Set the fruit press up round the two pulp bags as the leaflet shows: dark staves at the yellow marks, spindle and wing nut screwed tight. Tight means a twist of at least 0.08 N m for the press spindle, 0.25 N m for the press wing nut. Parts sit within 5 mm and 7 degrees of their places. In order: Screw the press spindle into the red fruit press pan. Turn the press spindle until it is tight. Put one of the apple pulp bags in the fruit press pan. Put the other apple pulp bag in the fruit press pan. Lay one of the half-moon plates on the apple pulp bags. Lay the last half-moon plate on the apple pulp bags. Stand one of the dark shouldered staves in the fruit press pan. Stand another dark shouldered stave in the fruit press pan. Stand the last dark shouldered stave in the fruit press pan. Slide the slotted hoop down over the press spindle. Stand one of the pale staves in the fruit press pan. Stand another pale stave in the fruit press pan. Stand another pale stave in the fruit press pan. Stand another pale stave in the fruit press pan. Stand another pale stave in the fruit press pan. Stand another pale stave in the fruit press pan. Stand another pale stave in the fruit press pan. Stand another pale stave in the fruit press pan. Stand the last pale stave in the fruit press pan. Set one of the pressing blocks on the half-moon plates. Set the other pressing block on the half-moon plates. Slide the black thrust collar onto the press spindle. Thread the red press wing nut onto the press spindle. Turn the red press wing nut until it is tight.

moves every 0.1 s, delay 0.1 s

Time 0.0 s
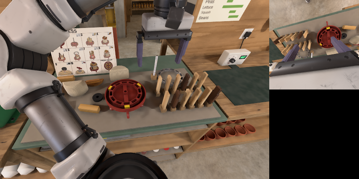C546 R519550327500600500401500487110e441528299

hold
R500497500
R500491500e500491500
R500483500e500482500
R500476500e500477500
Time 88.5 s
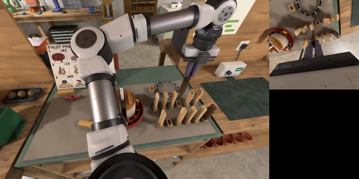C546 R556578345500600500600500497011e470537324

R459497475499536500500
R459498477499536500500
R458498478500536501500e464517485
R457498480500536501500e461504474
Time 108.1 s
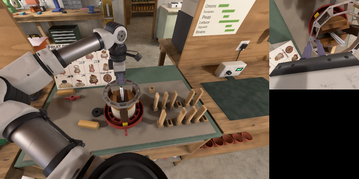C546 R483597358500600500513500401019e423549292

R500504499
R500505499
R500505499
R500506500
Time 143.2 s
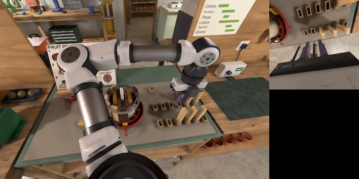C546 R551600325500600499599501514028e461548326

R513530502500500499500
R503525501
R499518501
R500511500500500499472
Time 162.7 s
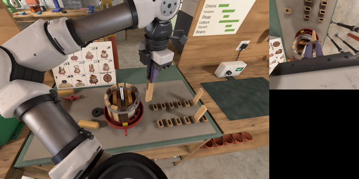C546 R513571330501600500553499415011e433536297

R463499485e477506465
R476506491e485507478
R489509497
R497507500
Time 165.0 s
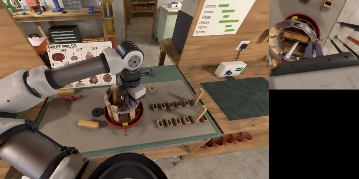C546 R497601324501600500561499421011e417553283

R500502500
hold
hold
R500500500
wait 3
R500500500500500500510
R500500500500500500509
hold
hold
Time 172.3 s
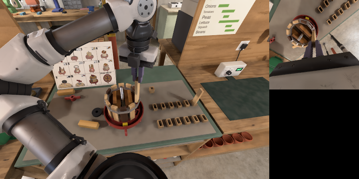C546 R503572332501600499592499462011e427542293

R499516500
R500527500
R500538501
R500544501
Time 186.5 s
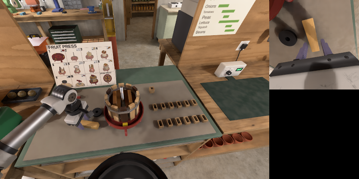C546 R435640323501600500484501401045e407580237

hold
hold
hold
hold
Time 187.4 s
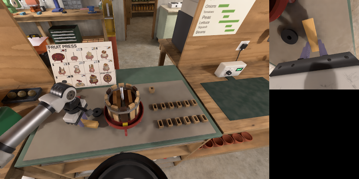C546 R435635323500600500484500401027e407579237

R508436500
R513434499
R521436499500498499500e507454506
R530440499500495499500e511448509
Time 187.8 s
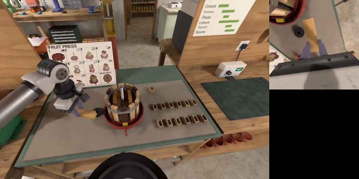C546 R439609323500600501484501401027e408566238

R542450501500491500500e511454515
R553462504499488500500e508467526
R560477509499485499500e509472536
R562489514500485499500e510478545
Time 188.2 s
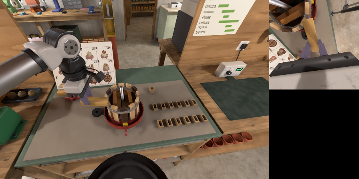C546 R457590324500600500498500400027e412547244

R559500517500489499500e506494553
R550507518500494499500e505505554
R532513514500497499500e503508537
R515514507
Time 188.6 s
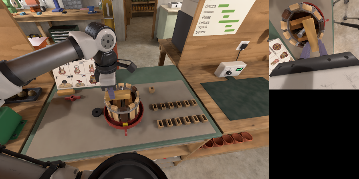C546 R477590329500600499512499401027e415542265

R504509502
hold
hold
hold
hold
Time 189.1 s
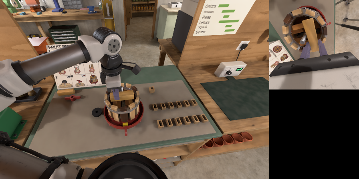C546 R481593331501600500513500401027e416544269

R499502503
R499505505
R500509504
R500511501
R500510500
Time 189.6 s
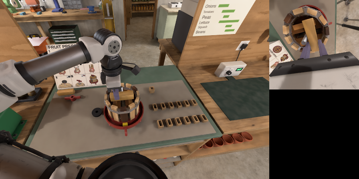C546 R481595333501600500513500401027e416545270

R500507500
R500504500
hold
hold
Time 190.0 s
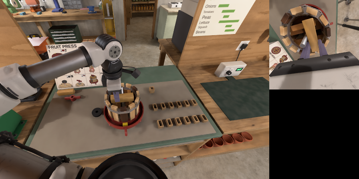C546 R481598333501600500513500401027e415546271

R500501500500500500510
R500501500500500500508
hold
hold
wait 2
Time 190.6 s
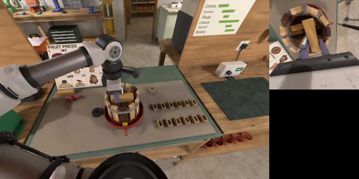C546 R481599333500600500513500401035e415546271

R500493500
R500481500
R495476502
R485481507
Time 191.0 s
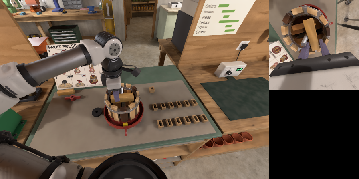C546 R481595333501600500513500401035e416545270

R471492514500500500510
R457502520
R448509524
R444512525
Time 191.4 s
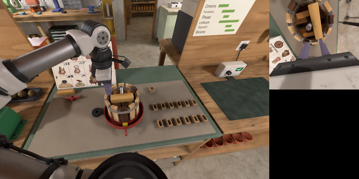C546 R473590337501600500513500401035e414546268

R444514526
R444516526
R445517525
R445517525
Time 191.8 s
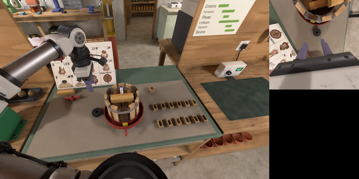C546 R447597349501600499513499401045e412553267

R445516526500499501500
R444516526
R445517526
R445518526
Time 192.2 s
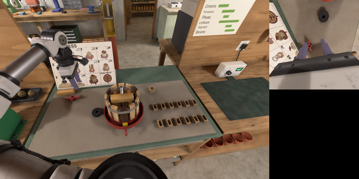C546 R427603358501600499514499401045e412558272

R446519526
R446521526
R448524525
R450528524
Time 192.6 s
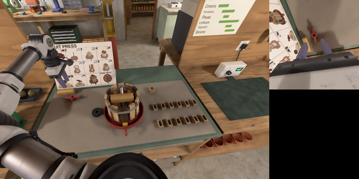C546 R402612370501600498514498401045e414563282

R455533522
R464539518501500501500
R476537512
R488527507
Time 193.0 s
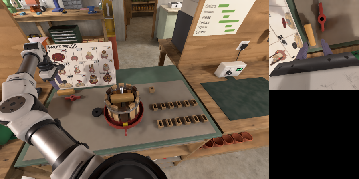C546 R383626379502600498514498401045e421571298

R497515503
hold
hold
R500500501
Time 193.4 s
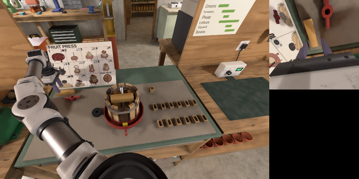C546 R380634380501600499514499401045e424575301

hold
hold
hold
R499510502500499500500
R499518503500498500500
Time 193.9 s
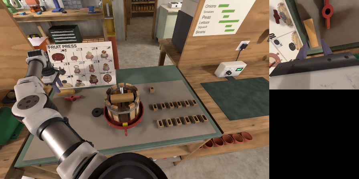C546 R380634380501600499514499401045e424575302

R500520503
R500514501
R500507500
hold
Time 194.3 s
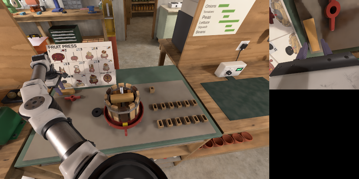C546 R380641381501600499515499401045e425578303

hold
R500501500500500500471
hold
R500500500
hold
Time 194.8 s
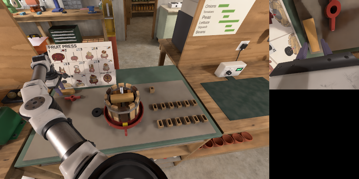C546 R380641381501600499515499401040e425579303

hold
hold
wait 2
R500493500
R501485500
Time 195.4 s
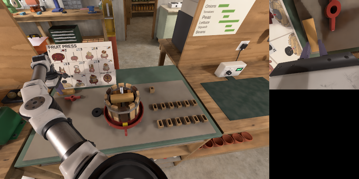C546 R380641381501600499515499401027e425579303

R509470497
R518458493
R530454488
R541458485
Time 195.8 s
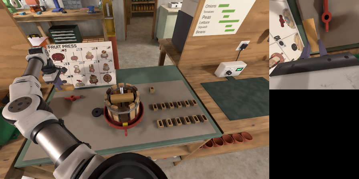C546 R384630380500600499515499401027e422573298

R548463483
R551467482
R553471481500501499500
R554472481
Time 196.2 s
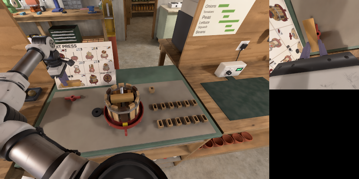C546 R405612372500600500515500401027e415564284

R554474481
R555475481
R556476481499501499500
R556475481
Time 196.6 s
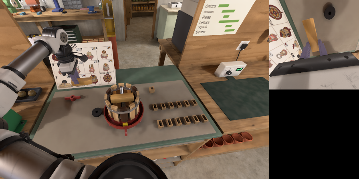C546 R427601364500600500514500401027e413557276

R555475481
R556476481
R557478481
R557481481500501499500
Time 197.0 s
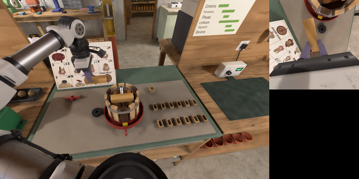C546 R450591356500600500514500401027e415550274

R558485480
R556492481
R546504484
R534514489
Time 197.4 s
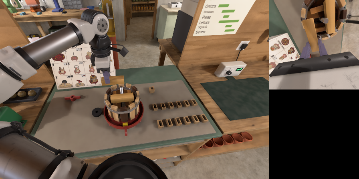C546 R470586349500600500513500401027e418544277

R519519494
R508516498
R502509500
R500503500
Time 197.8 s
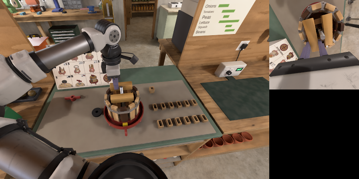C546 R479593346501600500513500401027e419545279

hold
hold
R500500500
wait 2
R500502497
R500505495
R500509496
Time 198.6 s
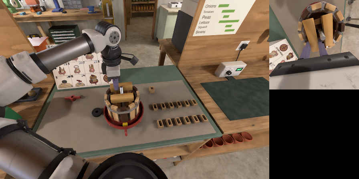C546 R479594345501600500513500401027e418546279

R500511499
R500510500
R500507500
R500504500
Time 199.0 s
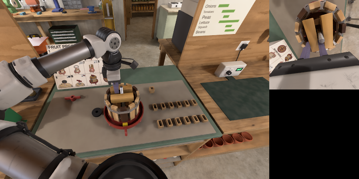C546 R479598344501600500513500401027e417548279

hold
hold
R500500500
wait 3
R500500500500500500510
R500500500500500500508
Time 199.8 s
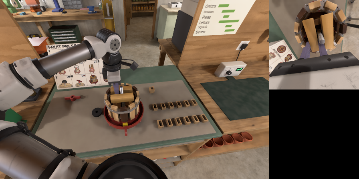C546 R479598344501600500513500401027e417548279

hold
hold
R500496500
R500485500
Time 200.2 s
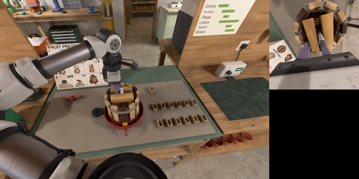C546 R479598344501600500513500401035e417548279

R497478500499501500500
R489481499500504500500
R481490499500510500540
R475497499500521500500
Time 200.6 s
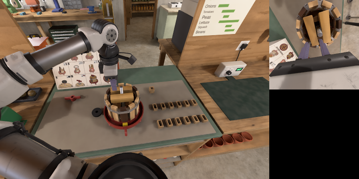C546 R476591344501600500509500400035e417546278

R472501499500531500500
R472503498500535500500e491514486
R472504499500536501500e494504484
R473506498500537501500e496500483
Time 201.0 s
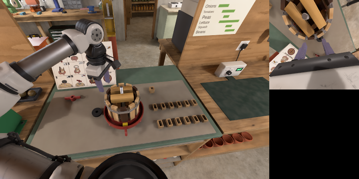C546 R465591344501600500466500406059e414552273

R473510498500536500500e496501483
R472517499500531500500e494510485
R473527499500524501500e492519487
R476540499500514501500
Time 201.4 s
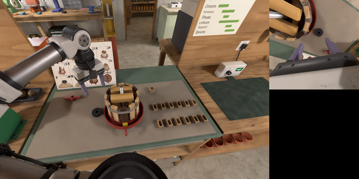C546 R455596343501600500429501429075e412554266

R480550499500506500500
R486557499
R492558499
R496555500
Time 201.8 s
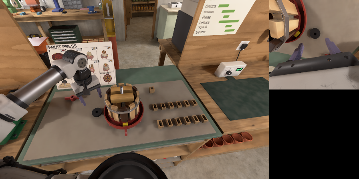C546 R447619343501600500420501439075e408566261

R499547500
R500533500
R499518500
R499507500
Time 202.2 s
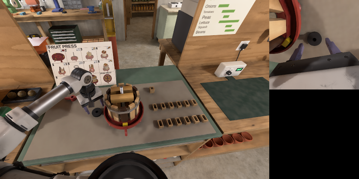C546 R446636343501600500420501439075e407575261

hold
hold
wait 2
R500509500
R500518500
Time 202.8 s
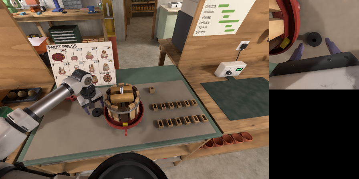C546 R446637343501600500421501439075e407576261

R500519500
R500513500
R500507500
hold
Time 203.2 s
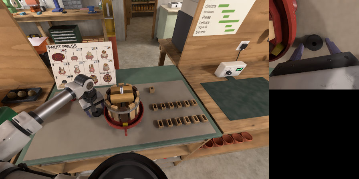C546 R446643343501600500421501439075e407579261

hold
R500500500500500501471
hold
hold
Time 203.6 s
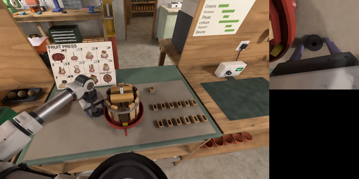C546 R446644343500600500421500439075e407580261

hold
hold
hold
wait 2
R501493500
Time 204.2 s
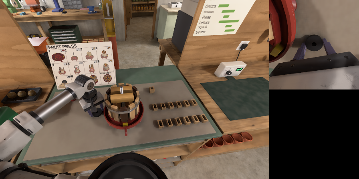C546 R446644343500600500421500439057e407579261

R501483500
R501466500
R502452500
R505443500
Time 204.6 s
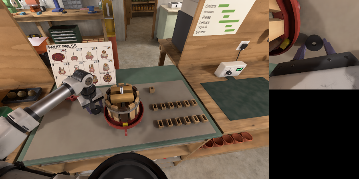C546 R446634343500600500421500439057e407576261

R508440499
R511440499500499499500
R515442499500497499500
R522444498500492500500
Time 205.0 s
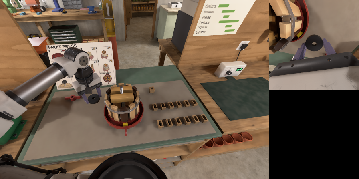C546 R450610343501600500421501438057e409563262

R529448498500487500500
R537455497500481500500
R544463496500477500500
R549471496500475500500
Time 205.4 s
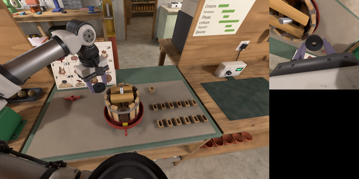C546 R463589341500600500437500423057e413549266

R550478496500476499500e516477522
R545488496500484499500e511493525
R535497497500492499500e508499522
R521506498
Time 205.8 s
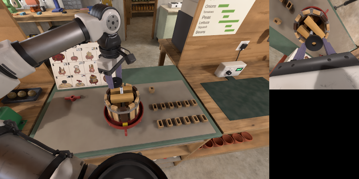C546 R482582339500600500461500408057e419540275

R509509499
R502507500
hold
R500500500
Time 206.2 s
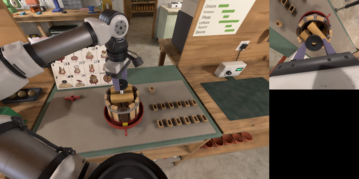C546 R486584339501600500462500408057e420540278

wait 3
R500500500
R500502500
R499504500
R499505500
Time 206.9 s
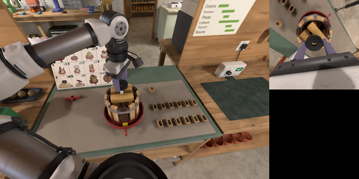C546 R486585339501600500462500408057e420541278

R500505500
R501505500
R500505500
R500505500
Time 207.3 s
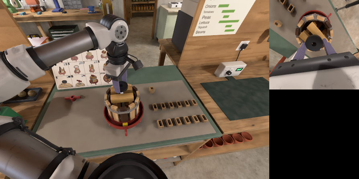C546 R486588339500600500462500408057e420542279

R500505500
R500505500
R500506500
R500506499
